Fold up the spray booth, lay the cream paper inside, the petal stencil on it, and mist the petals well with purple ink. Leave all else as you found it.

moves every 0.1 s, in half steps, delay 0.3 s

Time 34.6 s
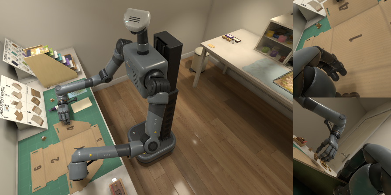C548 R353728402517569429532428438000t517537622i524550624m506551622r487541563e411701489 L399732326505600496580493440051t517487624i527420625m506420625r484419621e494694346

hold
Rr500501497 L498512501
L497536504
L496550504
L497544504
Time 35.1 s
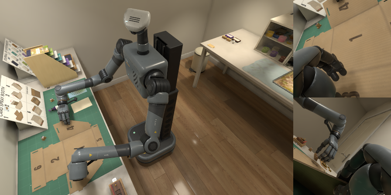C548 R353728402518568429532428438000t517537622i524550624m506550622r487541559e411701489 L399732326505600496580493440051t517487624i527420625m506420625r484419621e494694346

R501490497503500501500 L497528504
R504474494509500504500
R506456490513500507500
R506444486516502510500 L502502499
R508434480522502512500 L502500499
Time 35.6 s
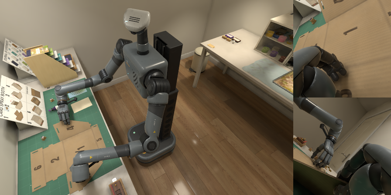C548 R353728402517569430532429438000t517536622i524550624m506550622r487542557e411701489 L398742327505600496580494440050t517487624i527421625m506420625r484419621e493695348

R512428476522500513500 Li500498500
R516424470524500512500 L502500499
R518422464525500514500 L502500499
R520422459525500514500 L500500500
R520424456527500513500 L500500500
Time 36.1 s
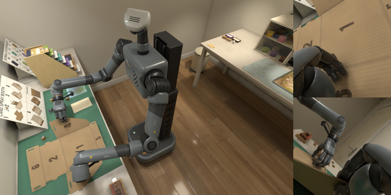C548 R356711397509583445539446426000t517537622i524550624m506550622r487542557e408698491 L398741327505600497580494440051t517487624i527420625m506420625r484419621e493695348

R524426454527500513500 L500500500
R527430451526500516500 L502500499
R528436445526500516500 L502500499
R531438442527500513500 L502500499
R533442441527500513500
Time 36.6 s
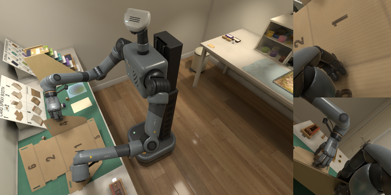C548 R361693387500594465544469416000t517537622i524550624m506550622r487542557e400690484 L398740327505600497580494440051t517487624i527419625m506420625r484419621e493695347

R534446438526500516500 L502500499
R535452435526500516500 Li500501500
R537454432526500516500e501412426
R539460431526500516500e505398430 L503500501
R539464431526500516500e519392427
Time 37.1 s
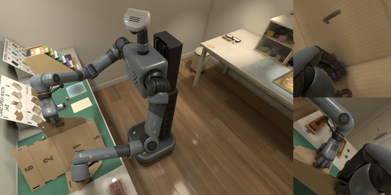C548 R370676370485599492546500411000t517537622i524550624m506550622r487542557e393668463 L398740327505600497580494440051t517487624i527418625m506420625r484419621e493695347

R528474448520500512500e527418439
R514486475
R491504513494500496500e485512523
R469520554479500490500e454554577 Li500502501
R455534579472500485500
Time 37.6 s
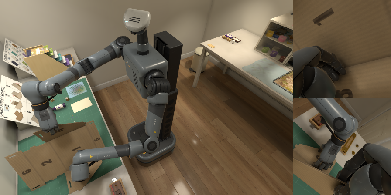C548 R378668354474596514545525414000t517536622i524550624m506550622r487542557e397646447 L398739326505600497580494440051t517487624i527419624m506420625r484419621e493695347

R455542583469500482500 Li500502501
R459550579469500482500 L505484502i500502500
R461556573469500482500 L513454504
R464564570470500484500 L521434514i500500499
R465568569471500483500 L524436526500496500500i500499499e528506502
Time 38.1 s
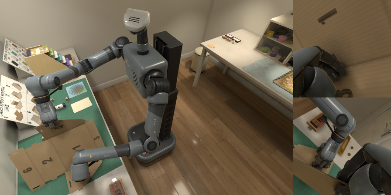C548 R370675369484598493546501411000t516536622i524550624m506550622r487542557e389666472 L398739327505600496580494440050t517487624i527420626m506420625r484419621e494695347

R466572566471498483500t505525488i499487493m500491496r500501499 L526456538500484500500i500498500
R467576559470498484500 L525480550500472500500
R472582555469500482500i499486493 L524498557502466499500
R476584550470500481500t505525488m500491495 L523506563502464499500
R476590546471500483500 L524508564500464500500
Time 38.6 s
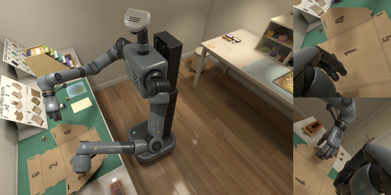C548 R361693387499593465544469416000t516542621i524549624m506547621r486542556e396686493 L404725333505600496585493447051t517487624i527420625m506420625r484419621e503698349

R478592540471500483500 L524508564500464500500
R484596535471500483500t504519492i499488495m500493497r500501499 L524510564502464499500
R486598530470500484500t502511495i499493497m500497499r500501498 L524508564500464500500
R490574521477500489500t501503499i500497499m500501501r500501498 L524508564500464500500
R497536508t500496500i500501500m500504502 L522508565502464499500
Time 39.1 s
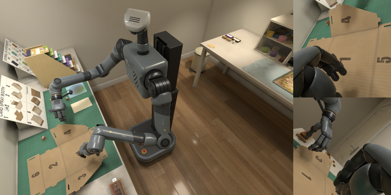C548 R355716399513578439537439429000t516543621i524550624m506547622r486543556e406697497 L410727350506600498598493479051t517487624i527419625m506420625r484419621e515706360

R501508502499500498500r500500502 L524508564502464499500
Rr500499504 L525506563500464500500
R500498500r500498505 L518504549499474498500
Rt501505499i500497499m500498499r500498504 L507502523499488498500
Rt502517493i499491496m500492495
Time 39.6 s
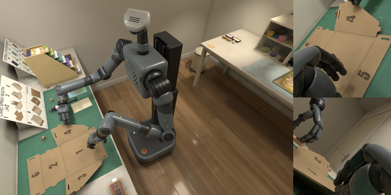C548 R353728402518568429532428438000t516539622i524551624m506550624r486543555e408699494 L417729368506600501599494514051t517487624i527419625m506420625r484419621e522712374

Rt500498502i500502501m500501501r500499507 L499502498
Rr500499507
R496494509t500490502i501512502m500513502
R487486522t500486501i501515501m500517500
R481482530t500483500i502517500m500519500
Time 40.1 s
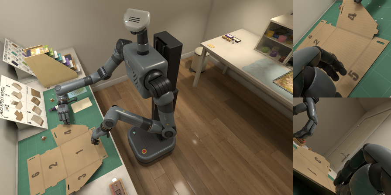C548 R353728402518569429532428438000t516540622i524552625m506550624r487540563e408699494 L418730373507600501597493523051t517487624i527419625m506420625r484419621e522712377

R480480532t501483500i501514499m500518500
R484484526t501486500i501515499m500515500
R493492513t501492500m500509499
Rt500496500
Rm500501500
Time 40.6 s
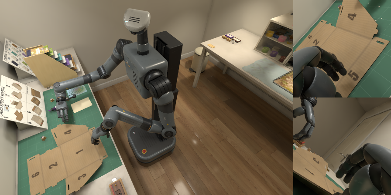C548 R349724408517569429532428438038t516519623i526572625m506575625r487540567e406697498 L418730373507600501597493522051t517487624i527419625m506420625r484419621e522712377

hold
B504500500
B515500500
B525500500
B526500500
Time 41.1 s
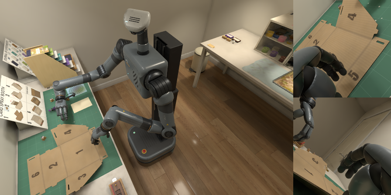C548 R349723409517569429532428438052t517513623i527581625m506581625r487540567e405697497 L418729373507600501597493522051t517487624i527419625m506420625r484419621e522712376

B516500500
hold
hold
hold
hold
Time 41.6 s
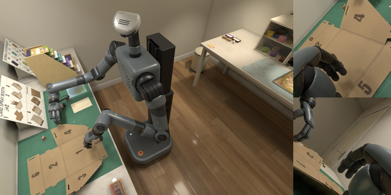C548 R339725404518569430531428438052t517513623i527581625m506581625r487540567e397697493 L408730368508600502597492522051t517487624i527419625m506420625r484419621e513712372

hold
hold
hold
hold
hold
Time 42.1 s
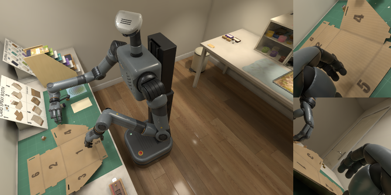C548 R340724405518569429532428438052t517513623i527581625m506581625r487540567e397697493 L409730368507600501597493522051t517487624i527419625m506420625r484419621e514712372

R514512488500494500500 L511530504500496500500
R529522478500490500500 L521558510500492500500
R533522472500492500500 L523562511500492500500
R528520470 L517550507500494500500
R520520470500498500500 L508528503
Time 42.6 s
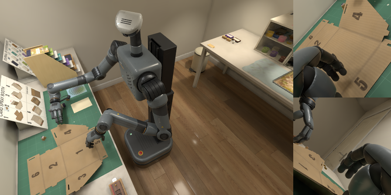C548 R343726402520568430534428439052t517513623i527581625m506581625r487540567e398698492 L412736369507600502597493525051t517487624i527419625m506420625r484419621e518712375

R517520471 L503510501
R514506475
R512492480
R508490489
hold
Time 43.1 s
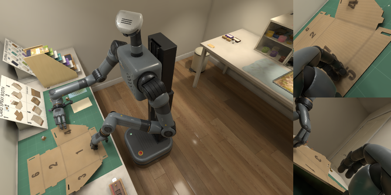C548 R349730395522568430535428440052t517513623i527581625m506581625r487540567e399699487 L414742370506600502596494528051t517487624i527420625m506420625r484419621e522711377

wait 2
Li500500499
Rt500504500i500497500m500497500
Rt500506500i500495500m500495500
Ri500495500m500495500
Rt500504500i499495500m500495500 Li500500501
Rt500504500i499494500m500495500
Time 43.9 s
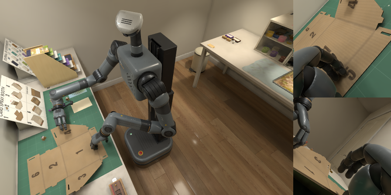C548 R350729393522568430535428440048t517514623i526579625m506579625r487540567e400699487 L414742370506600502596494528051t517487624i527419624m506420624r484419621e522711378

Ri499494500m500495500
Rt500504500i499494500m500495500
Rt500504500i499494500m500495500 Lm500499500
Rt500504500i499494500m500495500
Rt500504500i499494500m500495500
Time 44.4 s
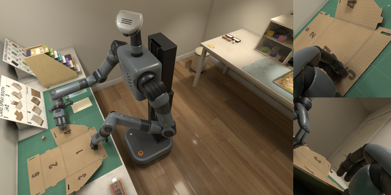C548 R350729393521568430535428440034t517520623i526570625m506571625r487540567e400699487 L414742370506600502596494528051t517487624i527420625m506420625r484419621e522711377

Rt500504500i499494500m500495500
Rt500504500i499493500m500495500
Rt500505500i499493499m500495500
Rt500505500i499493499m500495500
Rt500505500i499494500m500495500
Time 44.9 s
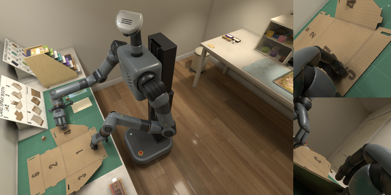C548 R350729393521568430535428440020t517526624i525561625m506563625r487540567e400699487 L414742370506600502596494528051t517487624i527420625m506419625r484419621e522711378

Rt500505500m500495500
Rt500500499m500495500
Rt500499500m500495500 Lm500501500
Rt501510497i500495498m500497498r500500499
Rt502521494i499490496m500494496r500500497
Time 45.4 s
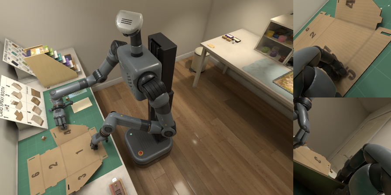C548 R350729393521569430535428440006t517531624i524552625m506556625r487540567e400699487 L414742370506600502596494528051t517487624i527420625m506419625r484419621e522711378

Rt504531487i499485493m500490493
Rt504533485i499486493m500490493r500500497
Rt504533485i499485493m500492495r500500497
Rm500493496r500500497
Rt505532486r500500497
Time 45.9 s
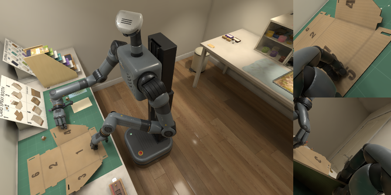C548 R350729394521569431535428440000t517534623i524548624m506548621r487541565e400699487 L414742370506600502596494528051t517487624i527420625m506420625r484419621e522711378

R499500498t505531486i499484492m500492495r500500497
Rt505530486i499483491m500491495 Li500500499
Rr500501497
Lm500499500
hold
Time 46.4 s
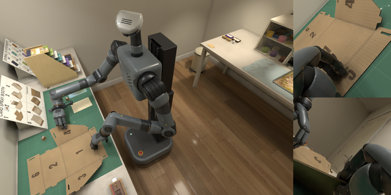C548 R350729393522568430535428440000t516536623i524549624m506549622r487542560e400699487 L414742370506600502596494528051t517487624i527419625m506420625r484419621e522711378

Rr500500498 Li500500501
R501496502498500505500
R506488504494500510500
R511480508490500516500
R514476511487500522500
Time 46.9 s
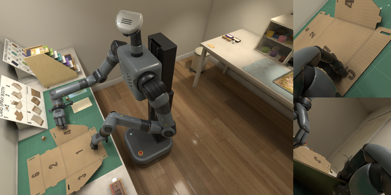C548 R350729393521568430536428440000t516536623i524549624m506549622r486543557e400699487 L414742370506600502596494528051t517487624i527420624m506420624r484419621e522711377

R518472513486500525500
R522468516482500527500
R525470519481500530500 L500506500501500497500
R528472520481500530500
R530474519481500530500 L502508499i500498501
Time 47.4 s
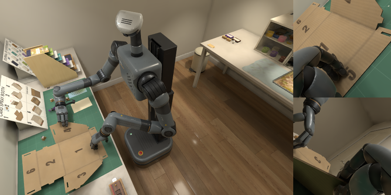C548 R355722396507562422551431449000t517536623i524549624m506549622r486542556e407705494 L414741370506600502596494528050t517487624i527421625m506420624r484419621e522711377

R530476519481498530500 Li500497501
R533480521481498530500 Li500496500m500498501
R533484521481500530500e539514529 Li500495500
R534486523481500530500
R536488522480500530500 Li501494500m500498501
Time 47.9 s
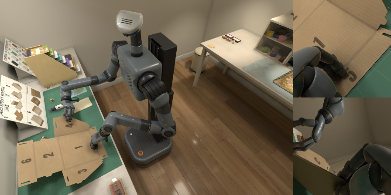C548 R363715401491548413570440460000t517536623i524549624m506549622r486542556e418710502 L414741371505600502596494528049t517487624i526422625m506420624r484419621e522711378

R536490522481500530500
R536494522482498531500 Li501494500m500497501
R536498522482498531500
R537502524481500530500 Li500495500
R530502519485500523500t504529487i498481491 Lm500498501
